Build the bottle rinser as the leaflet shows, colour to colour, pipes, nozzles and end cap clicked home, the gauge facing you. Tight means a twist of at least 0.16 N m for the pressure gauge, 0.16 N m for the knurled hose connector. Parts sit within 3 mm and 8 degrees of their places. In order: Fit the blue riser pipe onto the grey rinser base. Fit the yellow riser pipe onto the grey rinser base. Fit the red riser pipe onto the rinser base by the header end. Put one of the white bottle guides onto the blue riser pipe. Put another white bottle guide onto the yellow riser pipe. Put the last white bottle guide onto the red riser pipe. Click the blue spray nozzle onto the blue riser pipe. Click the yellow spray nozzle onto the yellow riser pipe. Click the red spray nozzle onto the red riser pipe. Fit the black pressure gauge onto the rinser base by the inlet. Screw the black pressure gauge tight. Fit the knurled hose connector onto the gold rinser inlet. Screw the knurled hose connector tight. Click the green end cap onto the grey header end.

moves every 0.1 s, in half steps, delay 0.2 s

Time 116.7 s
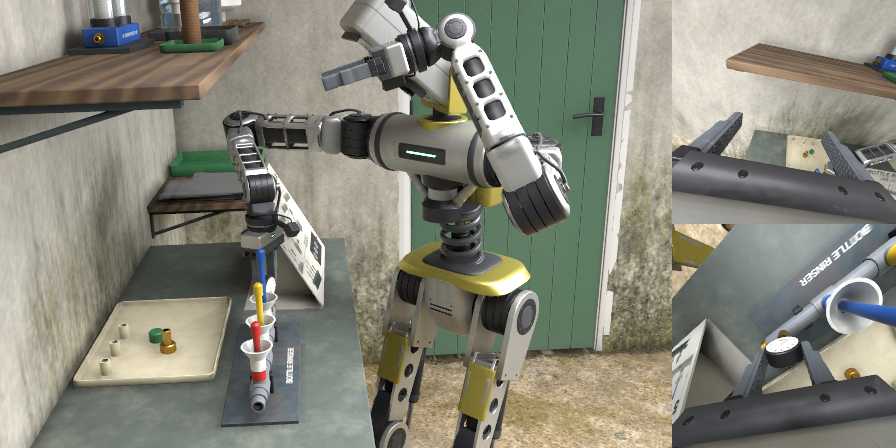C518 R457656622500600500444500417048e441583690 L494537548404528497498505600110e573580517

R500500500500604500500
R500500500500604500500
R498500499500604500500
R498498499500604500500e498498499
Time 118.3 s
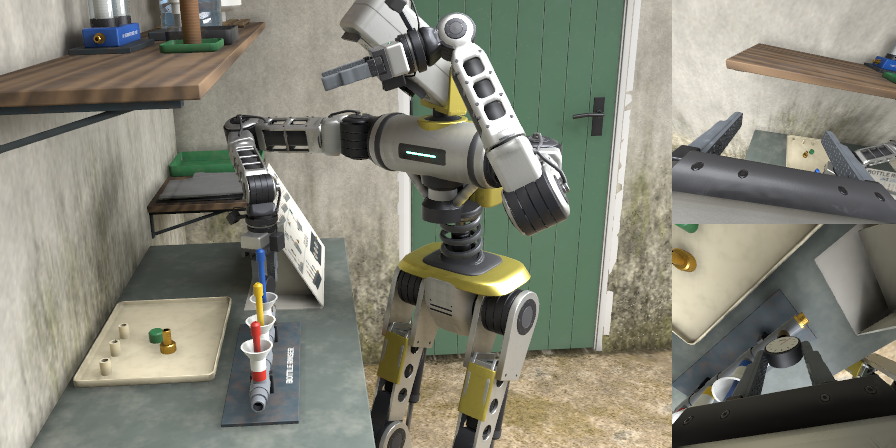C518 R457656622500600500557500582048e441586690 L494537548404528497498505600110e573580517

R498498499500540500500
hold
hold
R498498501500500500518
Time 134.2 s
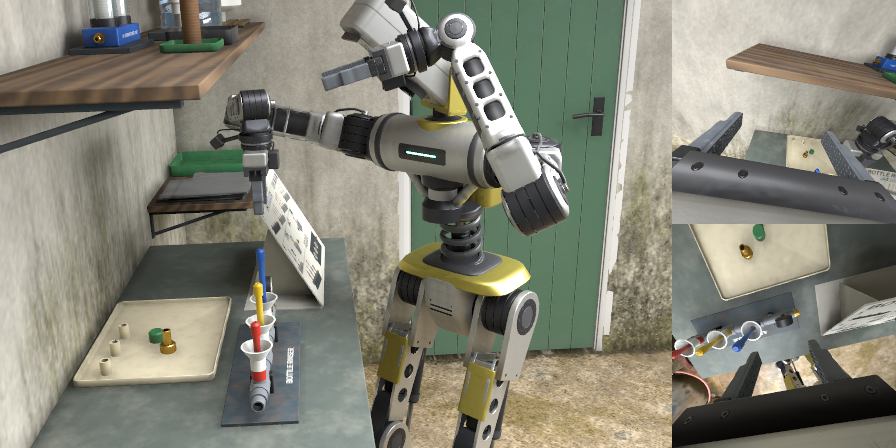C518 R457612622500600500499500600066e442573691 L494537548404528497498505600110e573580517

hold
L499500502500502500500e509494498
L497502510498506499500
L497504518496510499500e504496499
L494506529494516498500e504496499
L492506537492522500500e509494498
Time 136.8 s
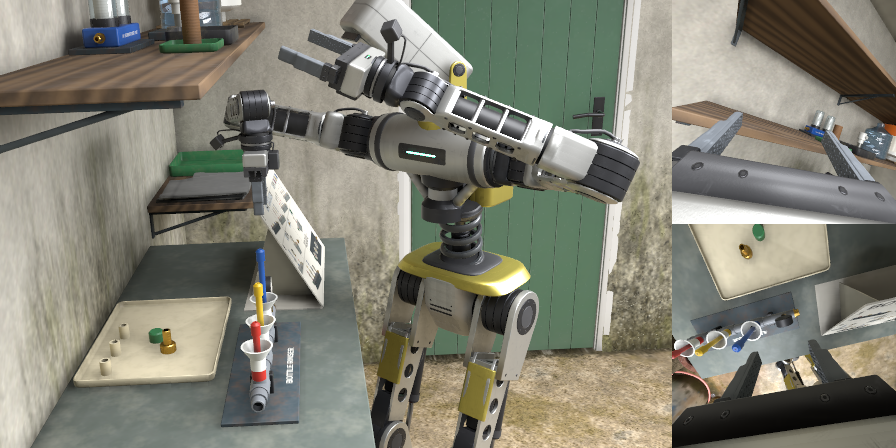C518 R457612622500600500499500600066e442573691 L482523538409462514523479595110e600569516

L530612321527430464500e529494506
L550630338527434456500e531496507
L570640358526440451500e529500506
L583646382527446447500e525496507
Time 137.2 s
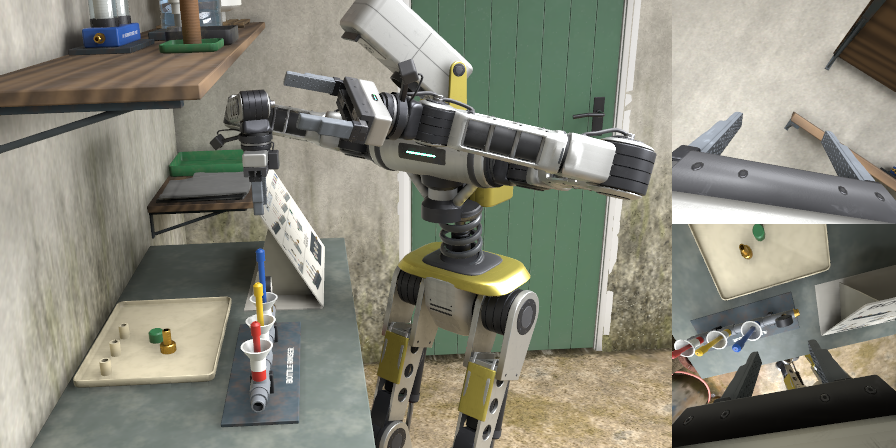C518 R457612622500600500499500600066e442573691 L486544498410485459467462586110e607568518

L593646408528454444500
L598640434528462444500
L600628456530468446500
L597616473529474450500
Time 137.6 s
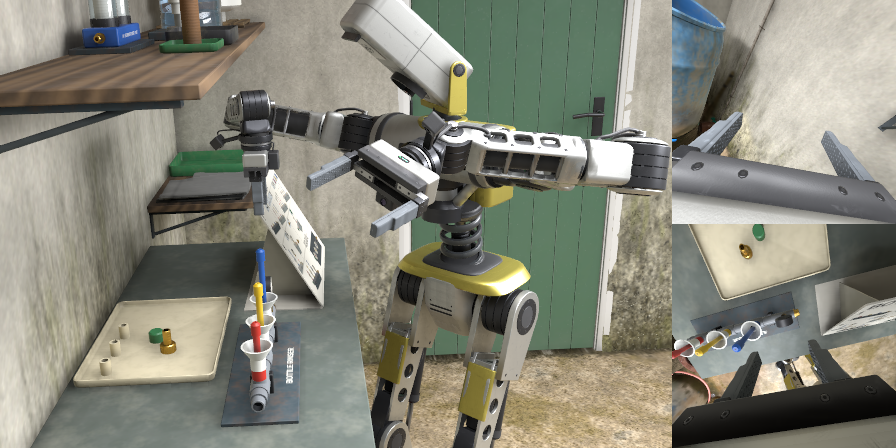C518 R457612622500600500499500600066e442573691 L505575474435529430424470558110e613568519

L591602488528480454500e517500505
L581588500526486460500e513494506
L571570508524490465500
L559556513523492471500
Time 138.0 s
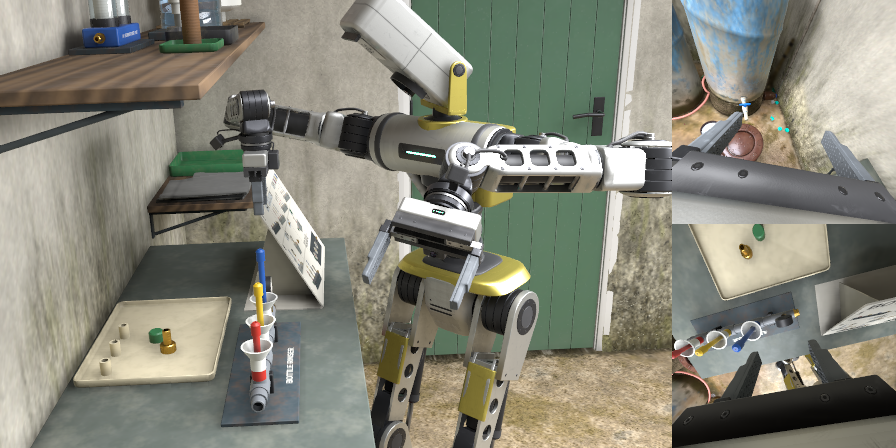C518 R457612622500600500499500600066e442573691 L526600470464562431408490539110e617569520

L546540513519496478500
L533528509513498485500
L519516505507498491500
hold
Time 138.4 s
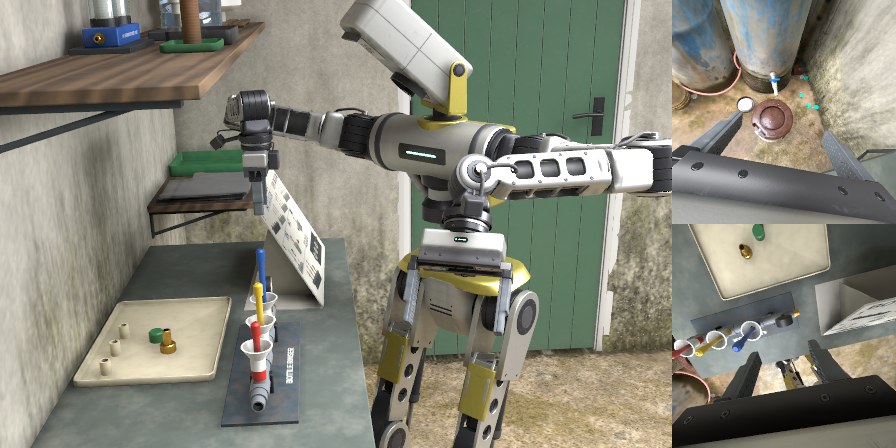C518 R457612622500600500499500600066e442573691 L537611472481577440406503534110e619570521

L500502500
hold
hold
hold
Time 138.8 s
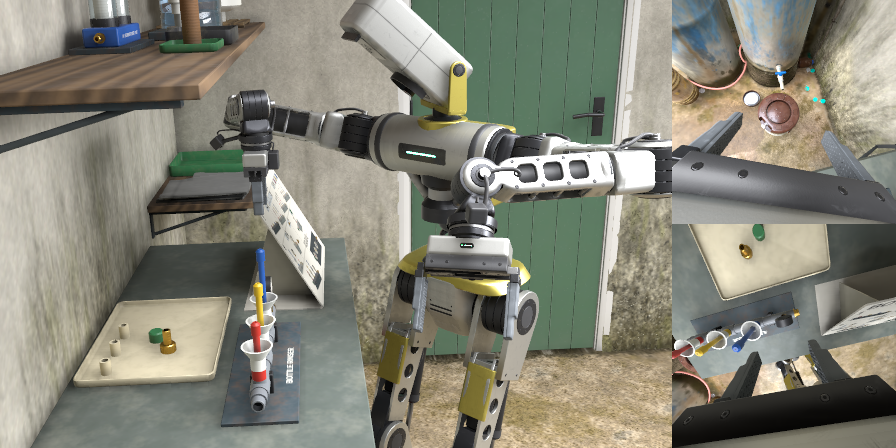C518 R457612622500600500499500600066e442573691 L539612472483579441406505534110e619570521

B500500497
B499500492
B498500485
B498500478
B498500472
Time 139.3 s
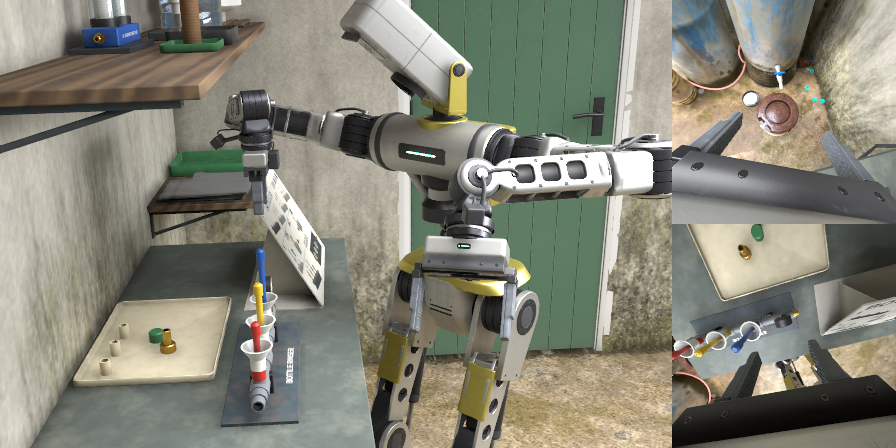C518 R457612623500600500501500600066e444573694 L536613473482579441407505535110e616570520

L498500500 B497500466
R500500502 B496500460
B496500454
B496500449
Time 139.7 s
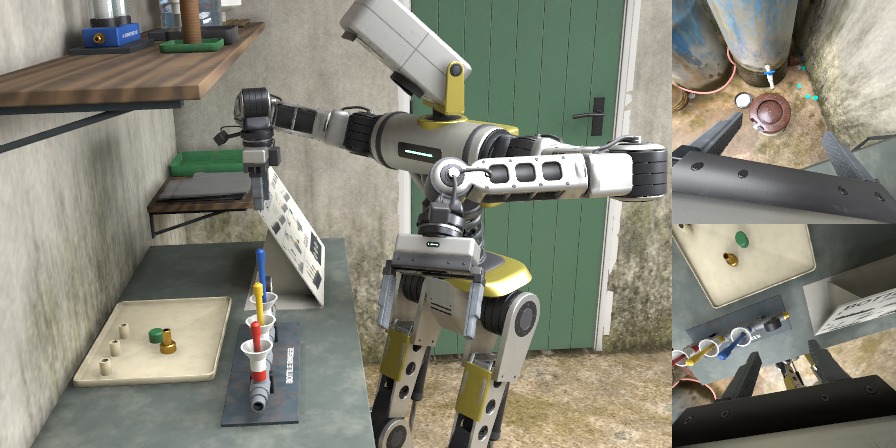C518 R457612634500600500510500599066e451573706 L522613477477579443410505544110e605570516

L498500500 B495501444
R500500500500502500500 B494501440
B494500435
B494500431
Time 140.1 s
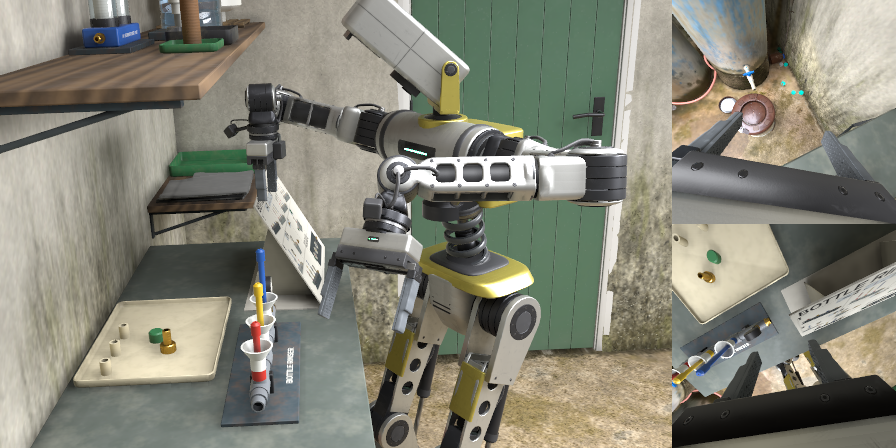C518 R459612652500600500526500597066e466573725 L498612486468579448418505557110e585570511

L498500502 B494500427
B494501424
B493501421
B493501419
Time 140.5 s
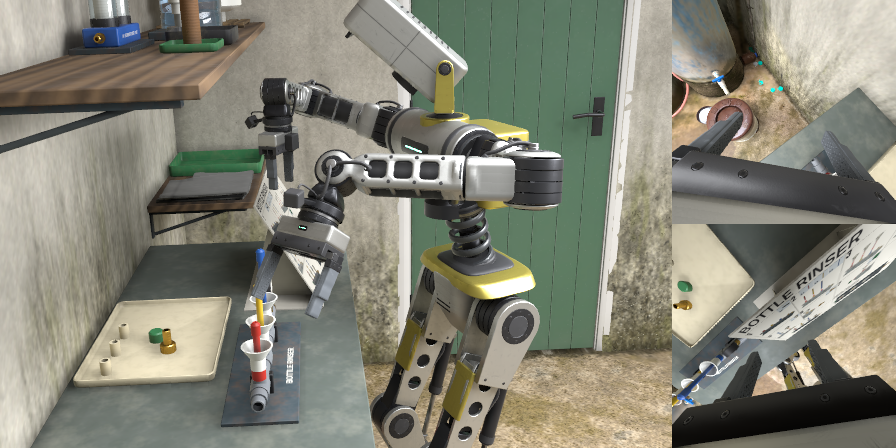C518 R467612675500600500547500588066e489573745 L470612505458579456432505573110e559569511

B493500418
R501500502 B493500417
B492500416
B492501415
